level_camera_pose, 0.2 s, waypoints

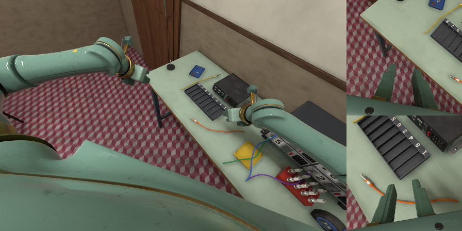R 248 489 307, -9 83 55, 99 1 15, 27. L -124 387 412, 24 83 51, 90 0 -43, 27. Base. Camera 1432, 0 86 52, 100 0 0
R562622327491583555599501515027 L469597353524583551590500457027 B500500500

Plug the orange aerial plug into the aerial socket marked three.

R552624332476582551591501542027
